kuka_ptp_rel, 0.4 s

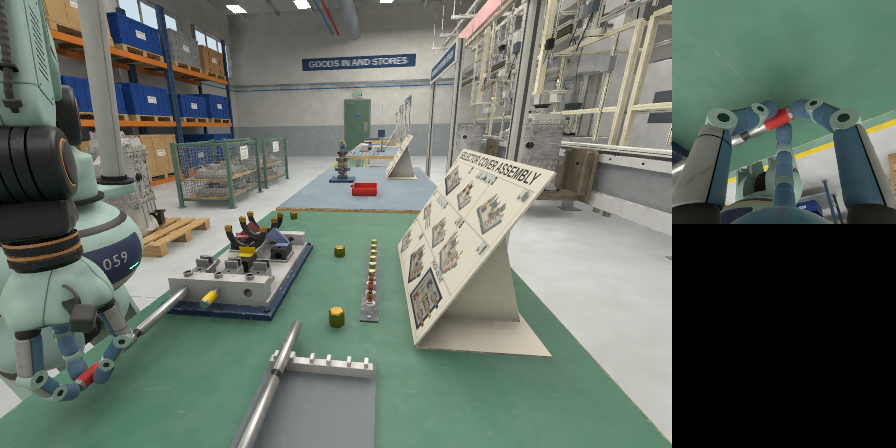R joints 43 38 119 11 19 97, 297 -296 839, 0 -1 -100, -86 -51 1, 18, tips 0 -16 147, 15 9 147, -15 9 147. Torso joints 305. Base. Camera 646 -556 1120, -14 95 -29, 99 14 -2

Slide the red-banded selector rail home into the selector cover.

PTP_REL {A1 -1.30, A2 -1.47, A3 1.97, A4 -0.07, A5 -0.62, A6 1.32}
GRIP(0.0)
SET_thumb({thumb_x 0.0, thumb_y 12.6, thumb_z -7.1})
SET_index({index_x -15.1, index_y -8.9, index_z -9.8})
SET_middle({middle_x 14.9, middle_y -9.1, middle_z -9.7})
